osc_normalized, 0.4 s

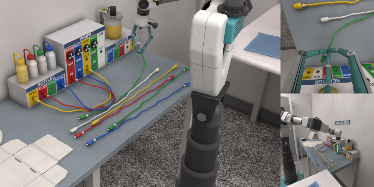R 522 -518 861, 5 -1 -100, 70 71 3, 5, tips 0 -9 200, 8 5 200, -5 7 199. Base. Camera -275 1092 1795, 37 -75 -55, -89 -46 3

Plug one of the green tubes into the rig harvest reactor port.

[0.107, 0.086, -0.068, -0.042, -0.036, 0.457, 1.00, 0.000, 0.000, 0.000, 0.000, 0.000, 0.000, 0.000, 0.000, 0.000, 0.000, 0.000, 0.000]
